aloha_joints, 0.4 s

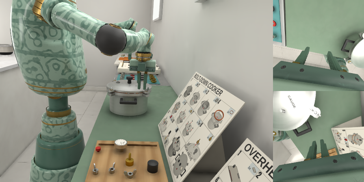R joints 68 46 -77 113 107 -111 28, 409 -195 185, 1 1 -100, 96 -30 0, 14. L joints 63 64 -58 113 122 -122 -100, 411 329 254, 0 0 -100, -13 -99 0, 60. Torso joints 414. Base. Camera 242 -1114 422, 15 95 -27, 99 -14 4
[1.103, 1.115, -1.019, 1.978, 2.121, -2.129, -1.750, 0.55, 1.182, 0.801, -1.340, 1.976, 1.867, -1.935, 0.491, 0.13, 0.414, 0.000, 0.000, 0.000]

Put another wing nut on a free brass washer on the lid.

[1.104, 1.115, -1.020, 1.978, 2.121, -2.130, -1.748, 0.55, 1.005, 1.141, -1.291, 2.080, 1.726, -1.714, 0.392, 0.13, 0.414, 0.000, 0.000, 0.000]
